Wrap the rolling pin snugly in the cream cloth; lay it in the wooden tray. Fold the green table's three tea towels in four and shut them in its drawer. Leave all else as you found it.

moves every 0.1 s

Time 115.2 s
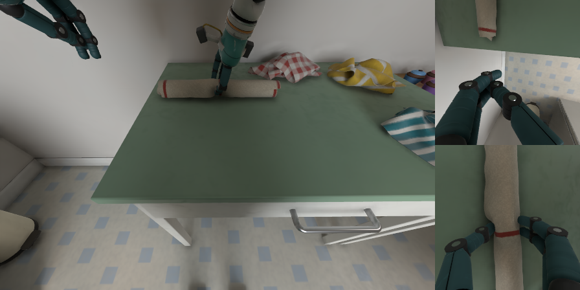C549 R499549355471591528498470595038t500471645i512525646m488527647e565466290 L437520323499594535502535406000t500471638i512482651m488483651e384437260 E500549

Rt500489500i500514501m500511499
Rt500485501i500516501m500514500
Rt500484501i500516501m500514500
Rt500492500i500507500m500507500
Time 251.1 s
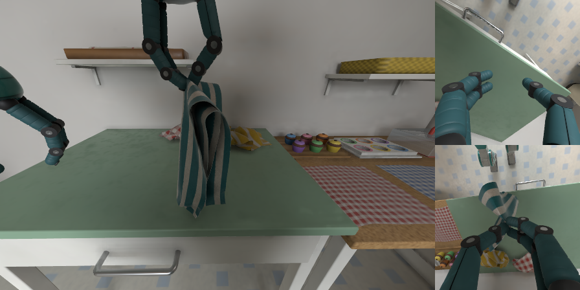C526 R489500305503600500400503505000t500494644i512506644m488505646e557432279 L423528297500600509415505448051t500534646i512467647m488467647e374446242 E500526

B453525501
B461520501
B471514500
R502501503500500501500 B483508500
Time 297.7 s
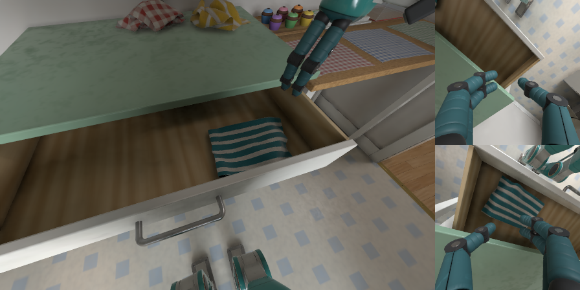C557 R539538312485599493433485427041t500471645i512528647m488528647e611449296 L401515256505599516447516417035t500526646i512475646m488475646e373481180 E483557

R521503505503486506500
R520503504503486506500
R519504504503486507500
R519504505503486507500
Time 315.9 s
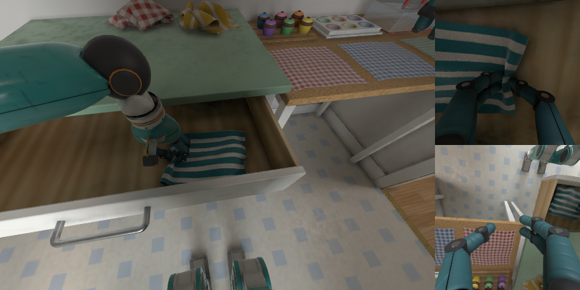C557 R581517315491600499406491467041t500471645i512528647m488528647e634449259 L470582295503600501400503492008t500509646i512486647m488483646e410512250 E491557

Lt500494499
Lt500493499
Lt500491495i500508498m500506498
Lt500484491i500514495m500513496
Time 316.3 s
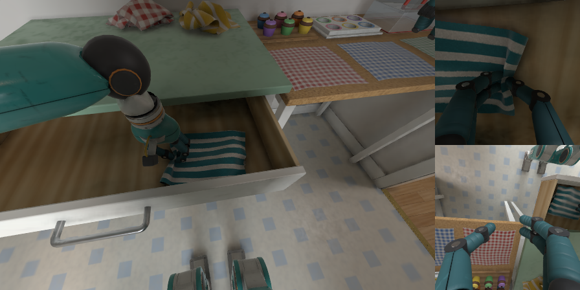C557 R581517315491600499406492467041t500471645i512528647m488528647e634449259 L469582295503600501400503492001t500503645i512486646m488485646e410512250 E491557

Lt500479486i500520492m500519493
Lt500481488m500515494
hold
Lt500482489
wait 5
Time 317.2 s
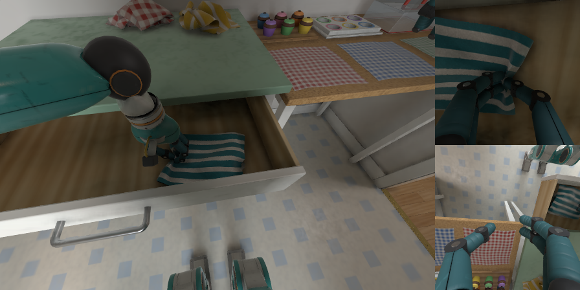C557 R581517315491600499406492467041t500471645i512528647m488528647e634449259 L469582295502600501400503492000t500502644i512488646m488488645e410512250 E491557

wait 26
L499500499
L499497499
L499495500i500516494
L500492500
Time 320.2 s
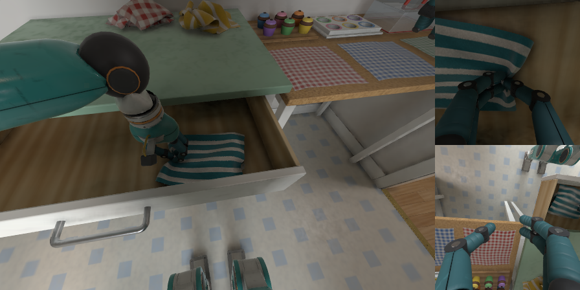C557 R581517315491600499406492467041t500471645i512528647m488528647e634449259 L469581295502600500400502492000t500502644i512489645m488489645e409512250 E491557

L502490500
L503489500
L504488500
L504487501
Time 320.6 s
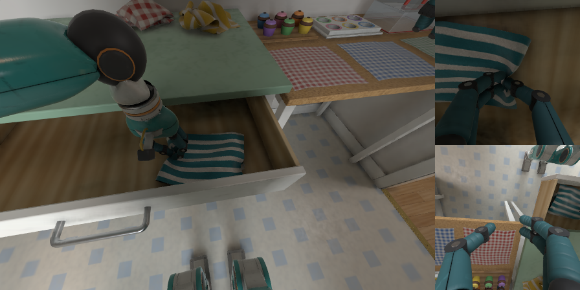C557 R581517315491600499406492467041t500471645i512528647m488528647e634449259 L470577295502600500400502492000t500502644i512489646m488489645e409510251 E491557

L504487501
L505488500
L505488500
L504488501
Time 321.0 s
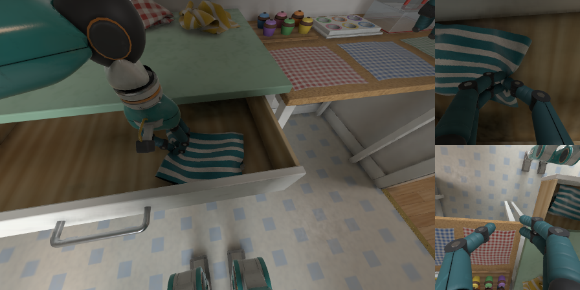C557 R581517315491600499406492467041t500471645i512528647m488528647e634449259 L472570295502600500400502492000t500502644i512489646m488489645e410509253 E491557

L504488501
L504488500
L504487500
L504488501
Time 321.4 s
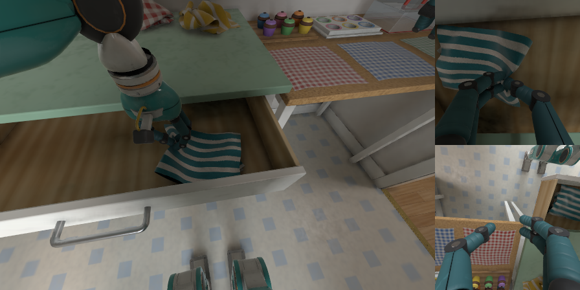C557 R581517315491600499406492467041t500471645i512528647m488528647e634449259 L474565295502600500400502492000t500502644i512489646m488489645e410507255 E491557

L502493501
L501498500
hold
hold
hold
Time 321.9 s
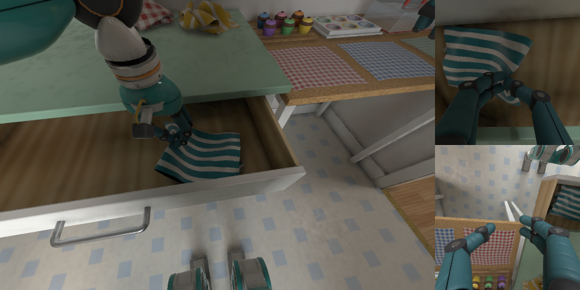C557 R581517315491600499406492467041t500471645i512528647m488528647e634449259 L474563296502600500400502492000t500502644i512489646m488489645e411507256 E491557

L504493501
L508486501500499500500
L510483501
L510483501
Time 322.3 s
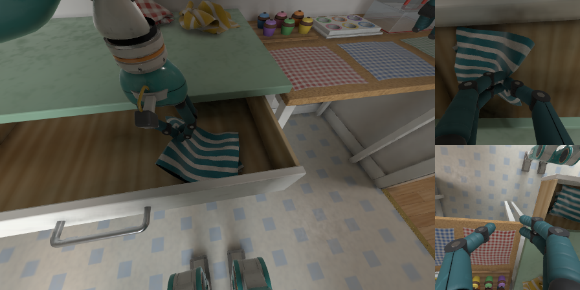C557 R581517315491600499406492467041t500471645i512528647m488528647e634449259 L478557296502600501400502491000t500502644i512489646m488489645e412505258 E491557

L510483502500499500500
L510483502
L510483502
L511484501
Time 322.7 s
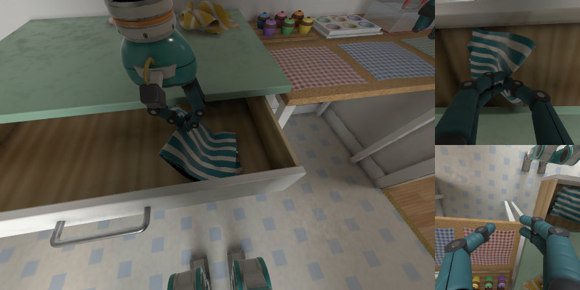C557 R581517315491600499406492467041t500471645i512528647m488528647e634449259 L482549297502600501400502491000t500502644i512489646m488489645e416503262 E491557

L510484501500499500500e507488511
L510483502e504481514
L509483502500499500500e504478515
L509484502e505479513
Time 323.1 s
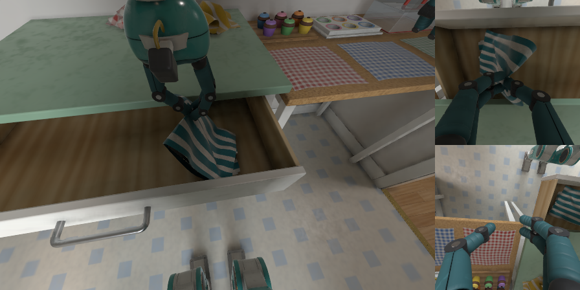C557 R581517315491600499406492467041t500471645i512528647m488528647e634449259 L486542298502600501401502489000t500502644i512489646m488489645e418496267 E491557

L510483502e507484511
L511483501500499500500e509488509
L511483501e509485510
L512481502e509479512
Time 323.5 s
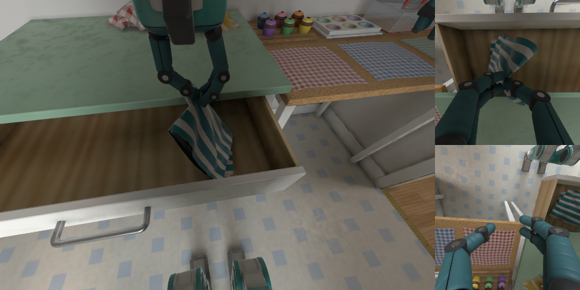C557 R581517315491600499406492467041t500471645i512528647m488528647e634449259 L491534298502600501401502488000t500502644i512489646m488489645e421489272 E491557

L513482502e511482511
L514483502e512487509
L514482502e512483509
L513482502e511478509
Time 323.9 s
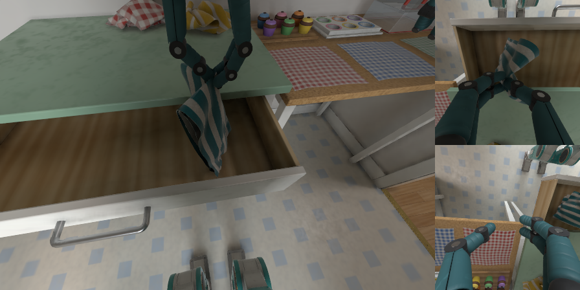C557 R581517315491600499406492467041t500471645i512528647m488528647e634449259 L497526299502600501401502488000t500502644i512489646m488489645e426481276 E491557

L513482502e511481508
L513482502
L514482502
L513481502e513481506
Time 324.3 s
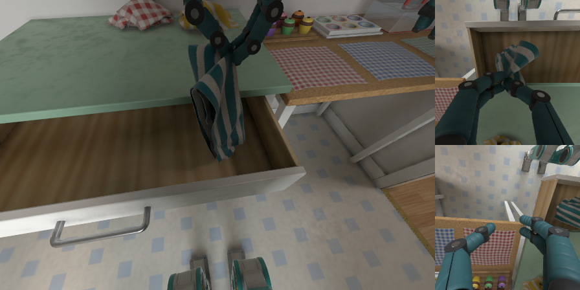C557 R581517315491600499406492467041t500471645i512528647m488528647e634449259 L503518300502600500401502489000t500502644i512489646m488489645e432474279 E491557

L511482502e510476506
L509482502500499500500e509479504
L509483501500498500500
L509482501
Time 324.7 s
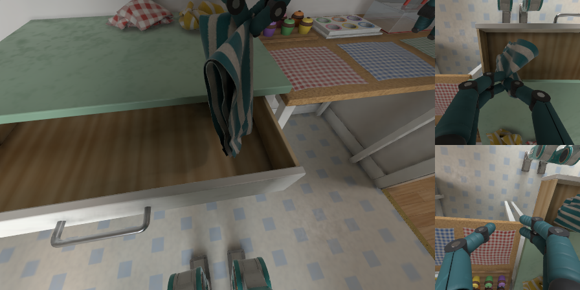C557 R581517315491600499406492467041t500471645i512528647m488528647e634449259 L508511301502600501401502487000t500502644i512489646m488489645e436466281 E491557

L509482502500499501500e510482503
L509482502500498501500e510475503
L509482502e510479502
L509482501500499500500
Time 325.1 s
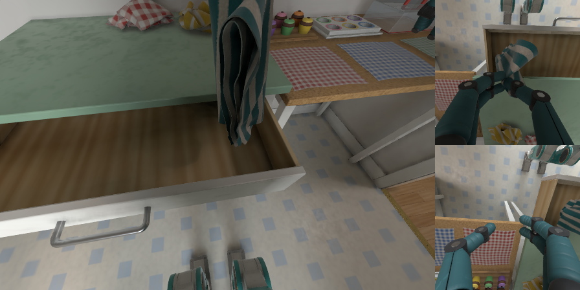C557 R581517315491600499406492467041t500471645i512528647m488528647e634449259 L511503302501600500401501485000t500502644i512489646m488489645e440457283 E491557

L509482501499499500500
L508483501500499500500e510483500
L505489501500499501500e505486500
Le502494500
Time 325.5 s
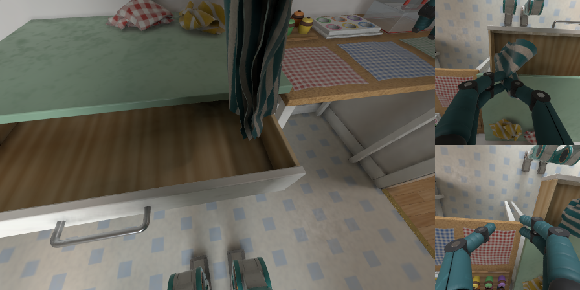C557 R581517315491600499406492467041t500471645i512528647m488528647e634449259 L514497302500600500401500483000t500502644i512489646m488489645e444451283 E491557

hold
hold
hold
hold
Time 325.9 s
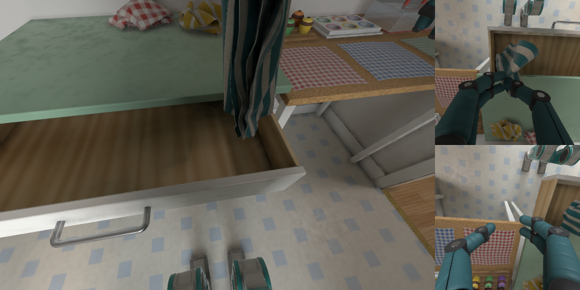C557 R581517315491600499406492467041t500471645i512528647m488528647e634449259 L514497302500600500401500483000t500502644i512489646m488489645e444451283 E491557

E497497
E480481
E455456
E436436
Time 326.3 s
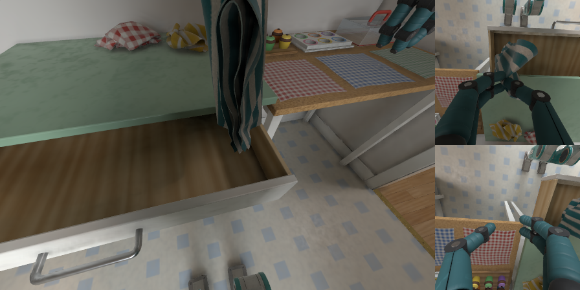C551 R571519322492600498410492456041t500471645i512528647m488528647e630451272 L507499302500600500404500473000t500502644i512489646m488489645e439453274 E485551

E437436
E457457
hold
hold
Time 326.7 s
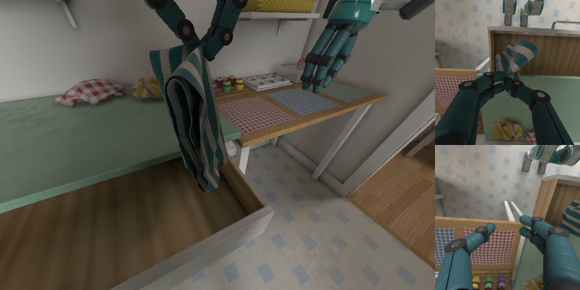C540 R553523330492600496420492441041t500471645i512528647m488528647e621455292 L493503299500600500410500455000t500502644i512489646m488489645e432457260 E474540

hold
hold
hold
hold
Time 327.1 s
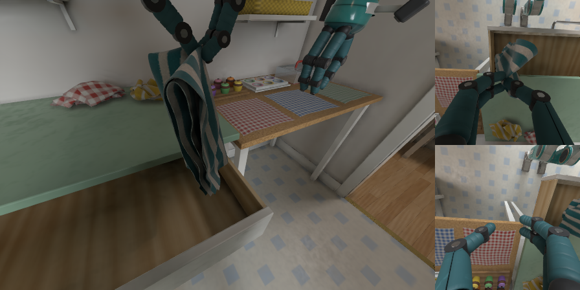C540 R553523331492600496420492440041t500471645i512528647m488528647e620455293 L493503299500600500411500455000t500502644i512489646m488489645e432457259 E474540

hold
hold
hold
hold
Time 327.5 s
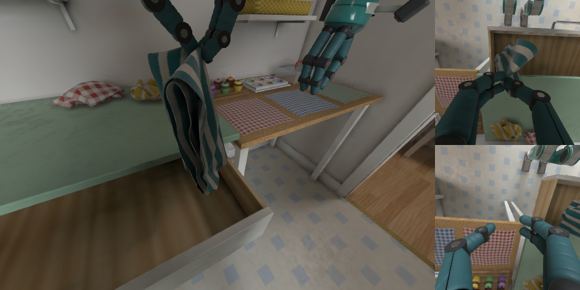C540 R553523331492600496420492440041t500471645i512528647m488528647e620455293 L493503299500600500411500455000t500502644i512489646m488489645e432457259 E474540

hold
R508500502500501500500 L508498503501500499500
R517501504500502500500 L515495506501500498500
R521501505500503500500 L519494508501500498500
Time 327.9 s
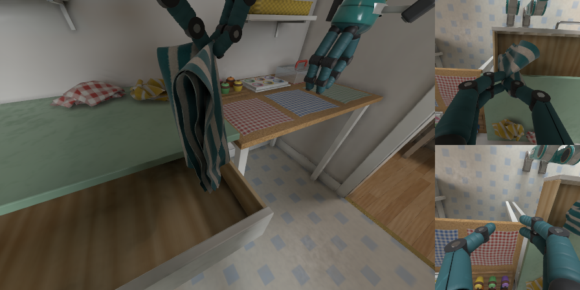C540 R558523332492600497419492442041t500471645i512528647m488528647e622454291 L497501301502600501411502455000t500502644i512489646m488489645e434456260 E474540

R520502504499503500500 L519494508501500498500
R520501505499503500500 L518494507501500498500
R520502505500503500500 L518495507501500498500
R519501505500503500500 L518494508502500498500
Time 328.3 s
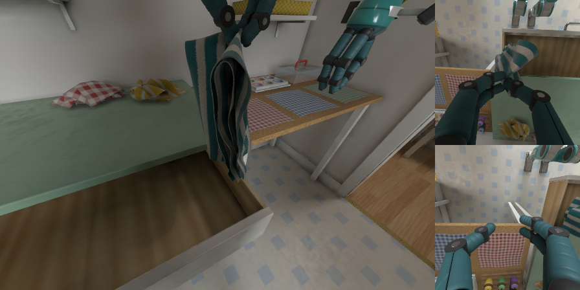C540 R566524334492600496416491446041t500471645i512528647m488528647e625451287 L506499304505600502411505455000t500502644i512489646m488489645e442455262 E474540

R519501504500503499500 L518495508502500498500
R517503503501503498500 L517498508501500498500
R513504502501503498500 L518501508501500497500
R512504501501503498500 L518502508
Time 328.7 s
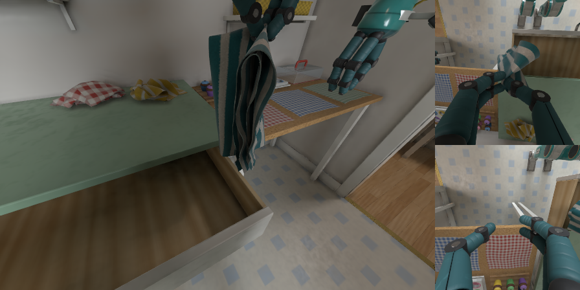C540 R573525335494600497414493450041t500471645i512528647m488528647e627449284 L513498308508600504411509455000t500502644i512489646m488489645e449454263 E474540

R512504501501503497500 L517503508502500498500
R512504501501502497500 L517503508502500498500
R511504501501502497500 L517503508501500498500
R511504501501503497500 L517503509501500498500
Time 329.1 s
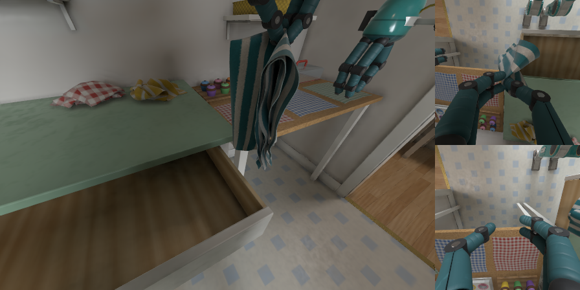C540 R578527336498600499412498453041t500471645i512528647m488528647e627448283 L521500312511599505411512455000t500502644i512489646m488489645e456455263 E474540

R511504500501503498500 L517504508501500498500
R507503500501502499500 L511509505
R502501500 L504515502501500499500
L500518501
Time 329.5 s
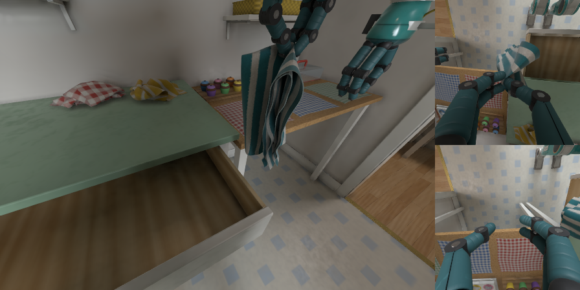C540 R581528336499600500411500455041t500471645i512528647m488528647e628447282 L525505314513599506412514455000t500502644i512489646m488489645e461457264 E474540

L500518500
L501518500e500506500
L502518500
L501517501
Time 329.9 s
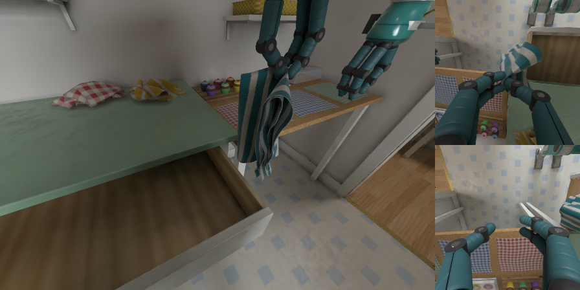C540 R581528336499600500411500455041t500471645i512528647m488528647e628447282 L525513314513599507412514455000t500502644i512489646m488489645e461461263 E474540

L501518501
L501517501
L501518500
L499517499
